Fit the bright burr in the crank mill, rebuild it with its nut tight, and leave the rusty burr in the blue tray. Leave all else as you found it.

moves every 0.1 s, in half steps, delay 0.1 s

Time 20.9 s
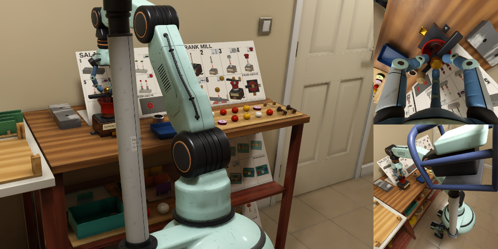C521 R431605611500600500447500585031t500476647i520512646m480512646e479537539

R500500500500610500500
R500500500500608500500
R500500500502608500500
R500500500502610500500
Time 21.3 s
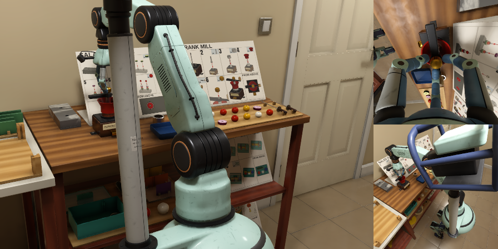C521 R431605611500600500527500596031t500476647i520512646m480512646e479537539

R500500500500610502500
R500500500500608502500
R500500500502610500500
R500500500502608500500
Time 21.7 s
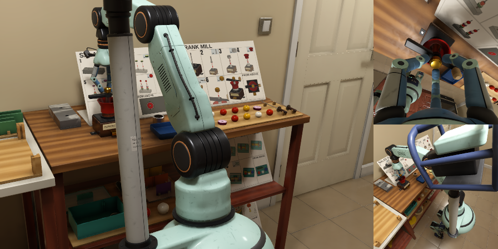C521 R431605611500600500594500535031t500476647i520512646m480512646e479537539

R500500500500610502500
R500500500500610502500
R500500500500608500500
R500500500500600500500t500506500i496497500m504498500
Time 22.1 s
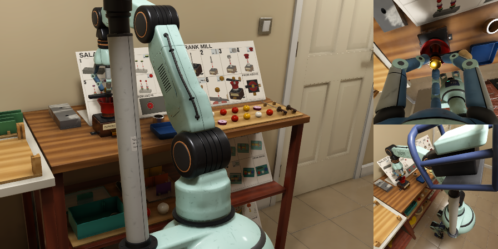C521 R431605611500600500593500463031t500476647i520512646m480512646e480537539

R500500500500562500500
Rt500506500m504498500
Rt500500499i496498500m504498500
Ri496498500m504497500
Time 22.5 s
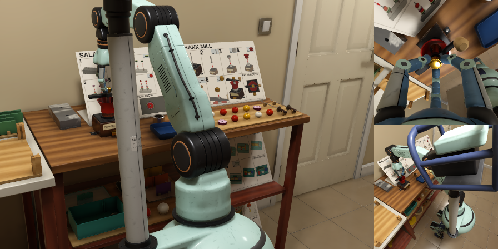C521 R431605611500600500573500431023t500479647i517510647m484510647e479537539

Rt500506498i496498498m503498498
Rt500512496i491495495m509495495
Rt500517493i485491491m515492491
Ri485491491m515491491
R502498500500494500500
R502498500500454500500
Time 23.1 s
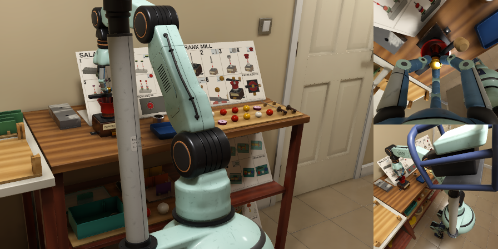C521 R431605611500600500573500432020t500481647i515509646m485509646e479537539

R500498500500412500500i486490492
R500498500500394500500
R502498498500390498500
R502498498500392498500
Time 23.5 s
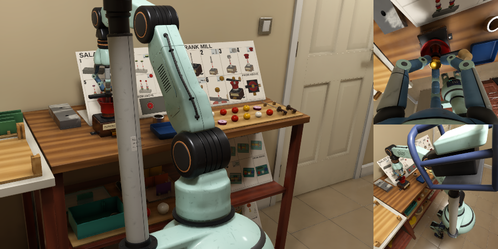C521 R431605611500600500598500479020t500481647i515510646m484509646e479537539

R500498500500390500500
R502498500500390500500
R502498498500392500500
R500498498498392498500i486489491
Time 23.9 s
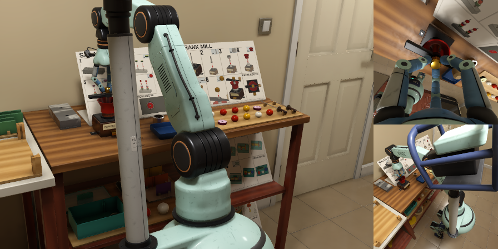C521 R431605611500600500581500558020t500481647i515510646m485509646e480537539

R502498500498390498500
R502498500500390498500
R502498498500390500500
R502498498500390500500
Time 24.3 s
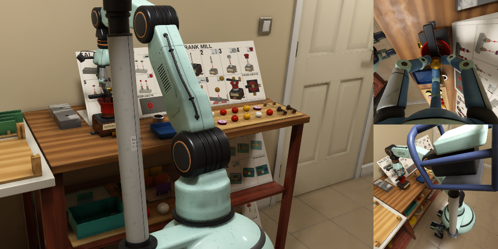C521 R431605611500600500502500600020t500482647i516510646m485509646e480537539

R502498500500390498500
R500498500500390498500
R500498500498390498500t500513494i486487491
R502498500498390500500
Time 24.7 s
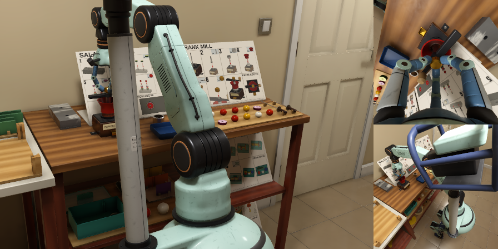C521 R431605611500600500427500568020t500482647i515510646m485509646e479537539

R502498498500390500500
R502498498500392500500
R502498500500392498500
R502498500500390498500
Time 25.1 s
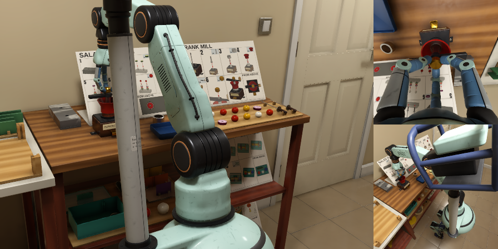C521 R431605611500600500400500492020t500482647i515510646m485510646e479537539

R502498498500390500500
R502498500500392500500
R502498500500392500500
R502498500500390500500
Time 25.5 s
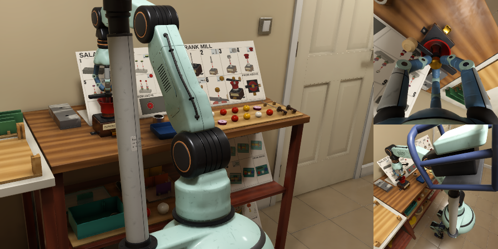C521 R431605611500600500431500427020t500482647i515509646m484509646e479537539

R502498500500392498500
R502498500500390498500
R502498500500398500500t500510496i490490494m512493494
R502498500500438500500t500504498i496497498m504498498
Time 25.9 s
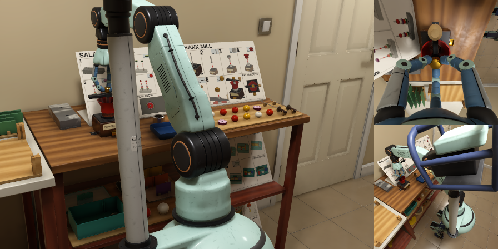C521 R431605611500600500517500401020t500482647i515509646m484509646e479537539

R502498500500486500500t500499500i501501500m499501500
R500500500500544500500t500497500i503502500m497502500
R500500500500588500500t500496500i504502500m497502500
R500500500500604500500
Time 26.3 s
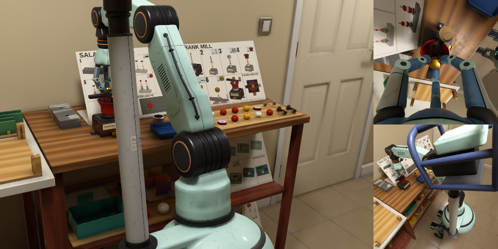C521 R431605611500600500511500401025t500479647i517511646m482511646e479537539

R500500500502610500500
R500500500502610500500
R500500500500608502500i501500500m499500500
R500500500500608502500
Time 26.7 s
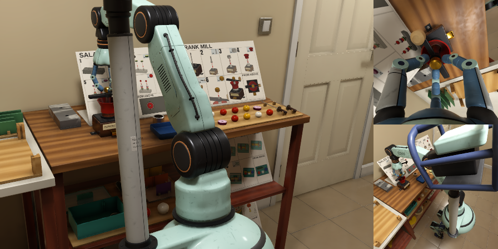C521 R431605611501600500442500418030t500476647i519512646m480512646e479537539

R500500500500610500500i501500500
R500500500500610500500
R500500500500610500500
R500500500500610500500
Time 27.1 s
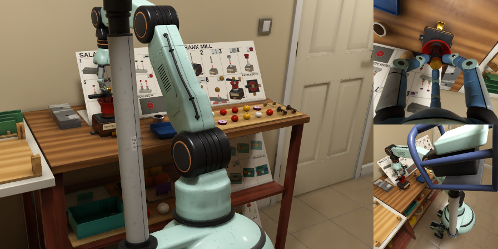C521 R431605611500600500400500498031t500476647i520512646m480511646e479537539

R500500500502608502500
R500500500502608502500
R500500500500608500500
R500500500500610500500
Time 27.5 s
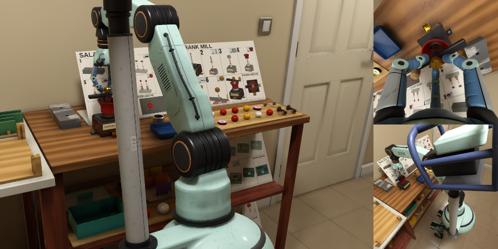C521 R431605611500600500431500573031t500476647i520512646m480511646e479537539

R500500500500608502500
R500500500500610502500
R500500500500610500500
R500500500500610500500
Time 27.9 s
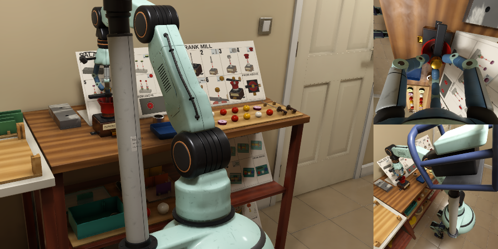C521 R431605611500600500507500600031t500476647i520512646m480511646e479537539

R500500500502610500500
R500500500502610500500
R500500500500608502500
R500500500500608502500
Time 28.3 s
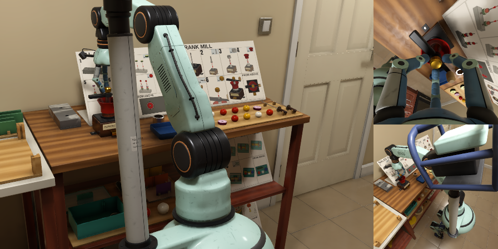C521 R431605611500600500579500562031t500476647i520512646m480511646e479537539

R500500500502608500500
R500500500502610500500
R500500500500610502500
R500500500500610502500
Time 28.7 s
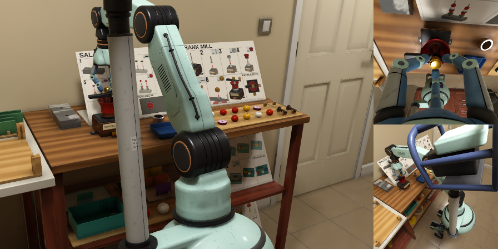C521 R431605611500600500600500494031t500476647i520512646m480511646e479537539

R500500500500600500500t500506499i496498500m504498500
R500500500500562500500
R500500500500522500500t500506499i496498500m504498500
Rt500499500i496498500m504498500
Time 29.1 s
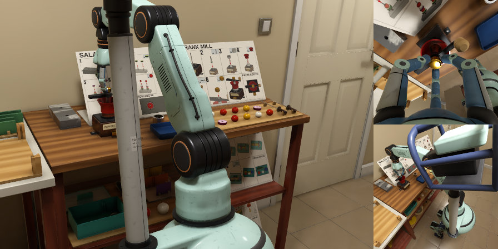C521 R431605611500600500572500431024t500480647i518510646m482510646e480537539

Rt500499500i498499500m504498500
Rt500506498i495497498m505497498
Rt500512495i489494494m510494494
Ri489493494m511494494
hold
R500498500500492500500
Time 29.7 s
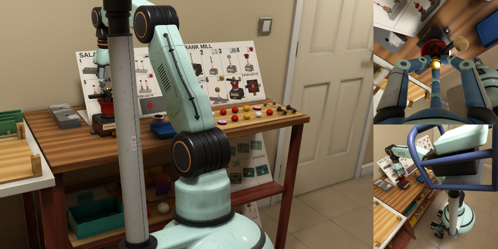C521 R431605611500600500572500431021t500481646i516510646m484509646e479537539

R500498500500454500500
R502498500500414500500
R502498500500394498500i489492494m511494494
R500500500500390498500t500512495i488491493m513493493
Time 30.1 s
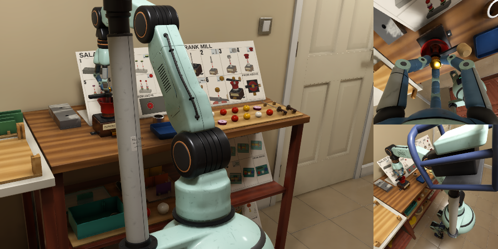C521 R431605611500600500591500459021t500481646i516510646m484509646e480537539

R500500500500390500500t500513494i486490492m514492492
R500498500500392500500t500513494i486490491
R500498500500390500500
R500498500498390500500m514492492
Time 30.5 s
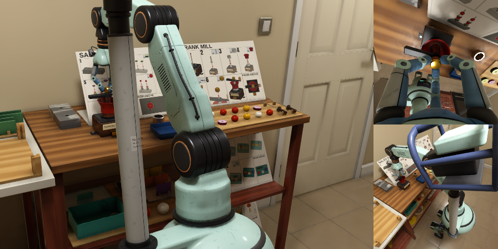C521 R431605611500600500587500549020t500481646i516509646m485509646e479537539

R502498500498390498500
R502498500500390498500
R500498498500392500500
R500498498500392500500
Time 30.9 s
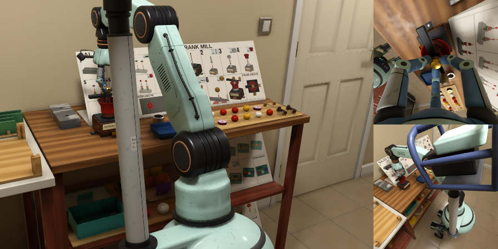C521 R431605611500600500532500595020t500481646i516509646m485509646e479537539

R502498500500390500500
R502498498500390498500
R502498498500390498500
R502498500498392498500
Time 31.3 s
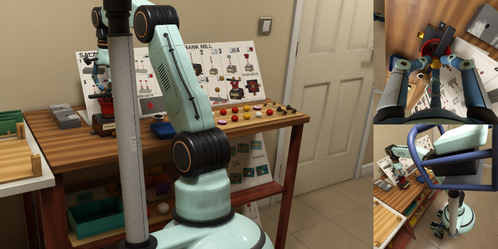C521 R431605611500600500443500582020t500482646i516510646m485509646e480537539

R502498500498392498500
R502498500500390500500i486488492m514490492
R502498498500392500500
R502498498500392498500
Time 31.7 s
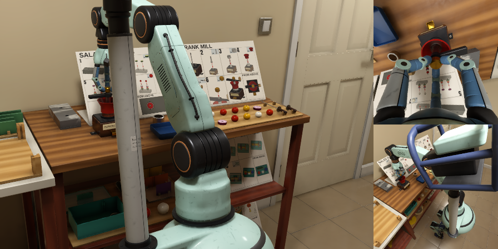C521 R431605611500600500401500513020t500482646i516510646m484509646e480537539

R502498500500390498500
R502498500500392500500
R502498500500390500500
R502498500500388498500
